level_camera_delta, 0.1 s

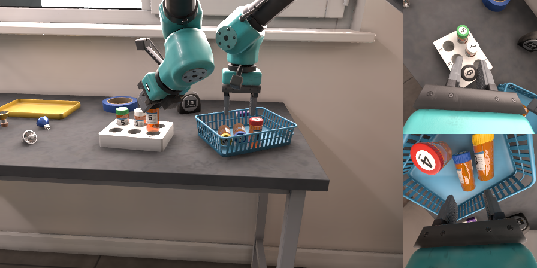R 104 261 807, 0 100 -1, -100 0 5, 56. L -115 224 734, -50 65 57, 75 0 66, 31. Camera 335, 1 38 92, 100 -2 0

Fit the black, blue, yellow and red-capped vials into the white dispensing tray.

R500500500 L500505500500500500490
